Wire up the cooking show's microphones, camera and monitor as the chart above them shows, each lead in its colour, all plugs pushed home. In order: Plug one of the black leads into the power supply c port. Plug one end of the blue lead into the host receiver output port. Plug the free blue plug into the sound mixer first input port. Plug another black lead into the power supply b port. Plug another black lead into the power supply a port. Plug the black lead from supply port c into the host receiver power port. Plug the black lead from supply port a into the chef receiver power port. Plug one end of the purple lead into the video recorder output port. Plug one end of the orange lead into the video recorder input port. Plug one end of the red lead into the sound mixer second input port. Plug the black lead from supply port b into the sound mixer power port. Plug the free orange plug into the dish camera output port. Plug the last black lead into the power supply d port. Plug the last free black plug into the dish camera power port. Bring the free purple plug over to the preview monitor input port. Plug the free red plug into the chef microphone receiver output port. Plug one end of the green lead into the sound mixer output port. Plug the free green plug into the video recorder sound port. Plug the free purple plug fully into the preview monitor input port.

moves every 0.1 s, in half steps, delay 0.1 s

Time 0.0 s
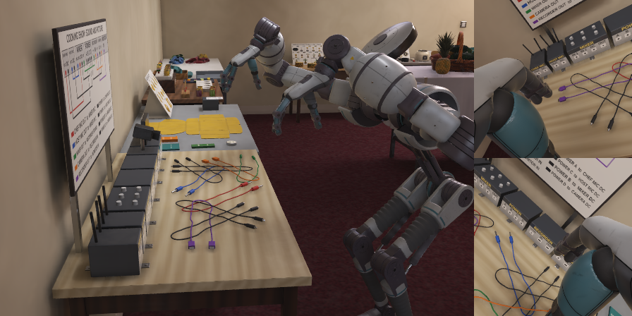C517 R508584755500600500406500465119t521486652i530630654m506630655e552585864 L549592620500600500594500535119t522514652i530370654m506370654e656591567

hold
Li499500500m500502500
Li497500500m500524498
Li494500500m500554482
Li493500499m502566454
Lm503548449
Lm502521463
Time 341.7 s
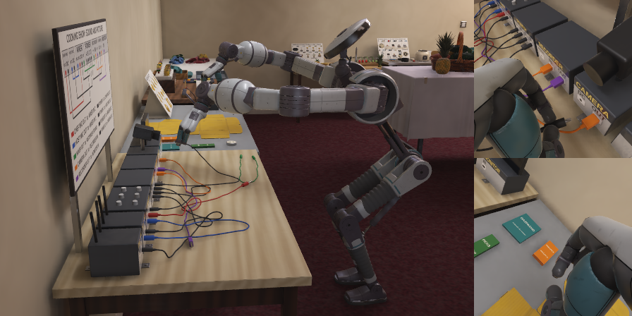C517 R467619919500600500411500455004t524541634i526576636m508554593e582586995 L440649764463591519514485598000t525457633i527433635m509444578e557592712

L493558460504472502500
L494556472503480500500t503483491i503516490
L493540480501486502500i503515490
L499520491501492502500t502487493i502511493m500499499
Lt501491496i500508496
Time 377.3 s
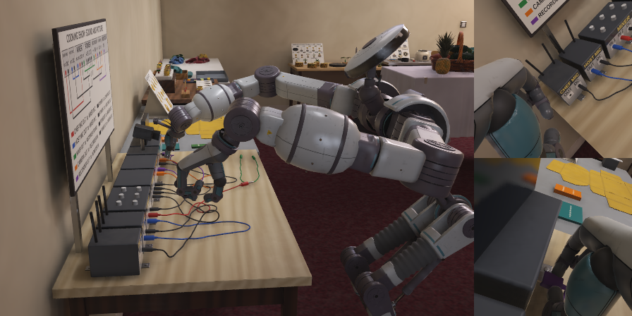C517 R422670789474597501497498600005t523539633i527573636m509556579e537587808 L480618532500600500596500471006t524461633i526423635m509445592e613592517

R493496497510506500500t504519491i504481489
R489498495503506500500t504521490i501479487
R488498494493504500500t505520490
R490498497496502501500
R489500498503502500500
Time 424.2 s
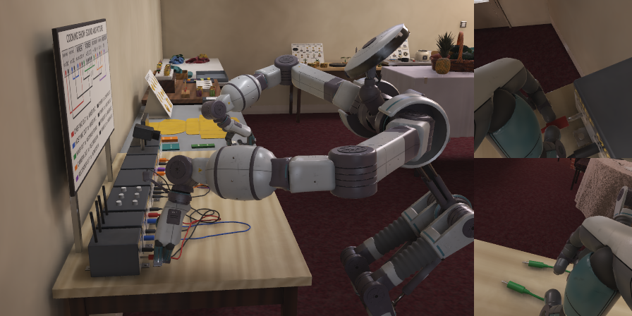C517 R507661788500594534600500500013t524535633i526582635m509554593e560577830 L448668550472593524492473596000t526458633i528431636m509444578e573600535

L482500499t502489495i502511494
L483500500498498501500t502487494i502512493
L486500501498496501500t502485493i502514492
L487502499500492500500t504483492i503516490
L488502501500488500500t504481491i504518489
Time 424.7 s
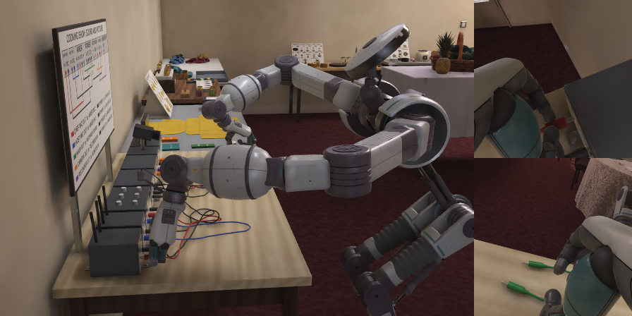C517 R507661788500594534600500500013t524535633i526582635m509554593e560577830 L445668550472593524491472596000t524458633i527431636m509444578e570600538

L486504501500488500500t505480489i504520487
L486504501500488500500
L486504501e482492513
L486504501e485496511
L487502499e489498508
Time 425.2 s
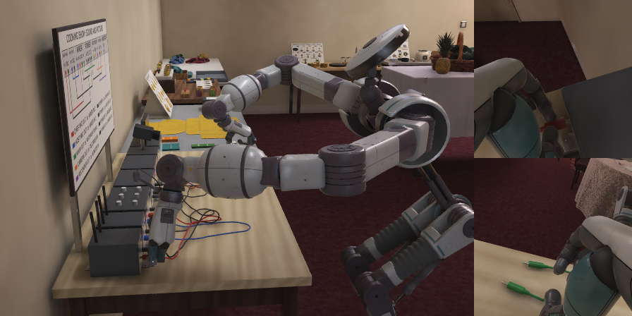C517 R507661788500594534600500500013t524535633i526582635m509554593e560577830 L444668550469593522482472594000t523458633i528431637m509444578e567600540

L487504499
L487504499
hold
L492504499
hold
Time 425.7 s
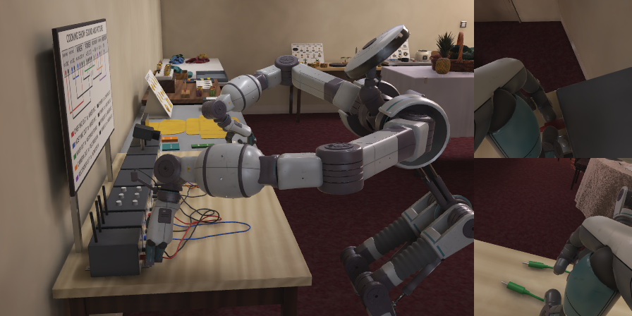C517 R507661788500594534600500500013t524535633i526582635m509554593e560578830 L442668550470593522482472594000t523458633i528431637m509444578e566600541

hold
L500502500
L504500499t507480490
L506500501
hold
hold
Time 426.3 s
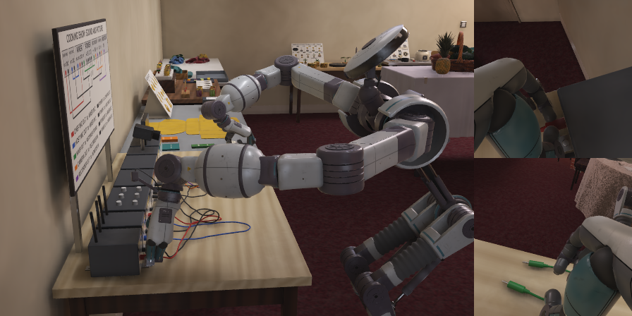C517 R507661788500594534600500500013t524535633i526582635m509554593e560578830 L443668550470593522483472594000t524458633i528431637m509444578e567600540

hold
Lt503489495i501511494
Lt499500500i500501500
Lt500501500i500499500
hold
Lt500501500i500499500
Lt500501500i500499500
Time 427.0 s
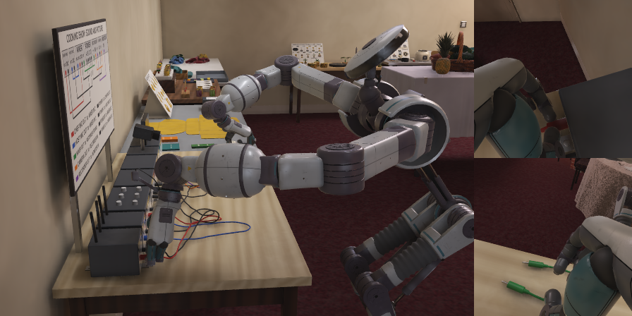C517 R507661788500594534600500500013t524535633i526582635m509554593e560578830 L443668550470593522482472594002t525459633i528429637m509444578e567600540

Lt500505500i500495500m500500501
Lt500508500i499490498m500501506
Lt500505500i498492499m500503509
Lt500501500i499497499m500502509
Lt500497500i499501500m500500507
Lt500496500m499499506
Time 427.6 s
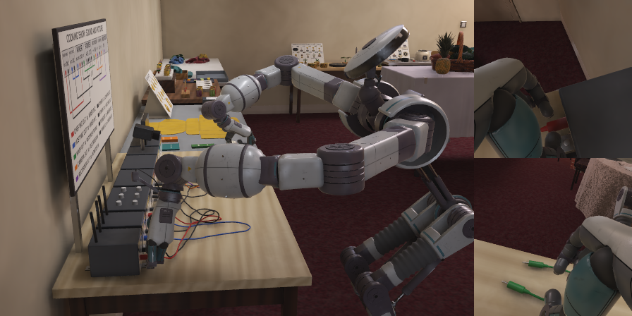C517 R507661788500594534600500500013t524535633i526582635m509554593e560578830 L443668550470593522482472594012t524466633i527420636m509447587e567600540

hold
hold
R501510514500502500500 L506482495m500500501
R500522530502504499500 L516462491
R500534544502506499500 L532442489
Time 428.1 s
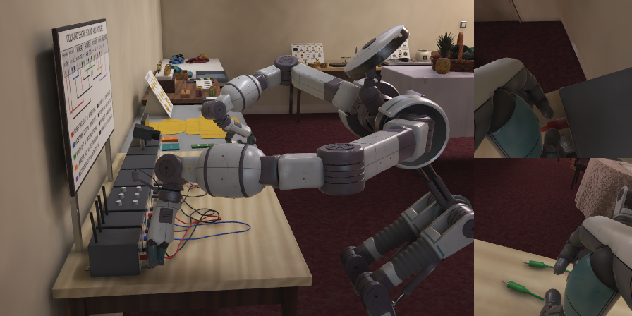C517 R507661789500594534600500499013t524535633i526582635m509554593e561578830 L443667550470593522482472594007t525462633i526422636m508446592e567600540

R500538547500508500500 L544434493500504500500e540474471
R500540544500506500500 L545432494499516498500e546468469
R500538537501504502500 L540436501498528497500
R499534523501504502500 L531448505496534495500
R500532510 L522460506495536494500
